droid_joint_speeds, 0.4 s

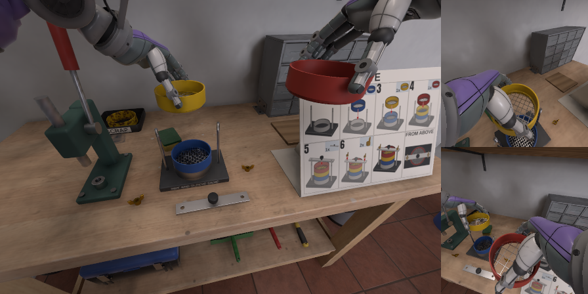R joints 151 79 -77 120 -74 79 -120, 422 -221 310, 1 49 -87, 100 -4 0, 96, tips 18 -20 120, 21 101 123, 3 101 123, -14 97 120. L joints 150 36 -104 96 101 -48 61, 569 -4 239, -10 -46 -88, -98 21 0, 96, tips 20 13 123, 21 -108 121, 2 -107 122, -15 -102 120. Torso joints 373. Base. Head -11 39. Camera 187 -17 383, 76 -15 -63, -20 -98 0

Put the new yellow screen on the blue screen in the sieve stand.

[0.00, 0.00, 0.00, 0.00, 0.00, 0.00, 0.00, 0.05, 0.000, 0.000, 0.000, 0.000, 0.000, 0.000, 0.000, 0.000, 0.000, 0.000, 0.000, 0.000, -0.17, 0.05, -0.18, 0.32, -0.50, 0.24, 0.40, 0.06, 0.000, 0.000, 0.000, 0.000, 0.000, 0.000, 0.000, 0.000, 0.000, 0.000, 0.000, 0.000, 0.000, 0.000, 0.000, 0.000, 0.00, 0.00]
